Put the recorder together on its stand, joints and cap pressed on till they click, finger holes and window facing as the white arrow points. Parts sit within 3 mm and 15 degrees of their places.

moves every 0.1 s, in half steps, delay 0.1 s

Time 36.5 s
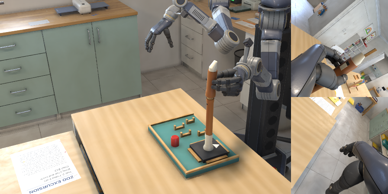C528 R511642647500600500407500464096t515488623i521606624m504606625r487607622l472604602e591640647 L547622502404497473473500596023t517472624i524433625m506434625r490457557l478458551e625676587

L499516503r500499499
L501518502
L500522500
L497526499
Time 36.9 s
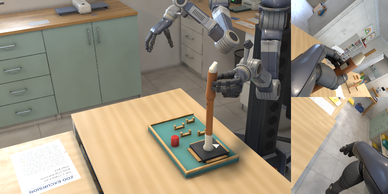C528 R511642647500600500407500464096t515488623i521606624m504606625r487607622l472604602e591640647 L547623502404496473473501596023t519472624i523434625m506434625r490457556l478458551e626676589

L497528499t499466485
hold
Lt495466485
L501506502
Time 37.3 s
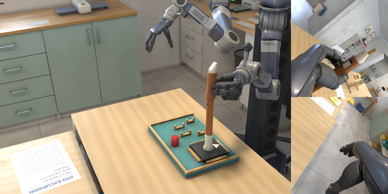C528 R511642647500600500407500464096t515488623i521606624m504606625r487607622l472604602e591640647 L546625502404496473473500596023t520471624i523434625m506434625r490457556l478458551e626677589

L501502502
L500498500t497467486
L501496502
L501496502
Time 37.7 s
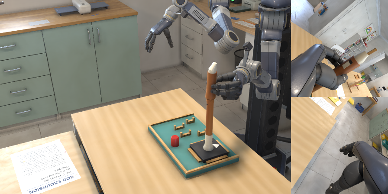C528 R511642646500600500407500464096t515488623i521606624m504606625r487607622l472604602e591640647 L546625502404497473473499596023t517472624i522434625m505434625r490457556l478458551e626677589

L502496503
hold
hold
Lt498474491i499514496m500513495
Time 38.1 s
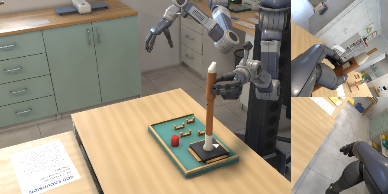C528 R511642646500600500407500464096t515488623i521606624m504606625r487607622l472604602e591640647 L546625502404497473473499596023t516472624i522434625m505434625r490457556l478458551e626677589

Lt499491498i500505499m500505499
Lt500501500i500499500m500499500
Lt500501500i500498500m500498500
Lt500502500i500496500m500497500
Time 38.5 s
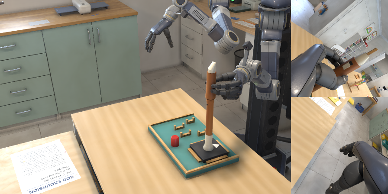C528 R511642646500600500407500464096t515488623i521606624m504606625r487607622l472604602e591640647 L546625502404497473473499596028t516475625i523432625m505432626r490457556l478458551e626677589

Lt500503500i500496500m500496500
Lt499506500i500494500m500494500r500502503l501502503
Lt499504500i501497500m501496500r500501503l500501503
Lr500502506l501502505
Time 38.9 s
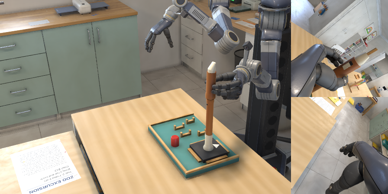C528 R511642646500600500407500464096t515488623i521606624m504606625r487607622l472604602e591640647 L546625502404497473473499596038t515479625i523427625m505426626r490458558l478460553e626677589

Lr500501504l500501503
L501496502
L501480502r500500502l500500502
L501464502r500500502
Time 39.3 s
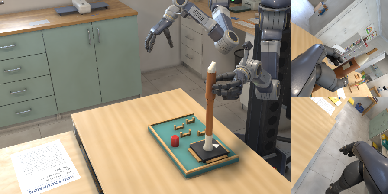C528 R511642646500600500407500464096t515488623i521606624m504606625r487607622l472604602e591640647 L546623501404497473473499596039t515480625i524427625m506426626r490459563l478461557e625676588

L501454502r500500502
L501456502r500500502l501500502e495484466
L502464503e498486471
L504474503r500501501e497490483
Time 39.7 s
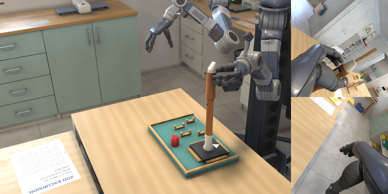C528 R511642646500600500407500464096t515488623i521606624m504606625r487607622l472604602e591640647 L546615501404497473473499596039t515480625i524427625m506426626r490459565l479461559e624673582

Lr500501501e495494491
L502494503
hold
Lt500495500i500504500m500505500
Li500505500m500506500
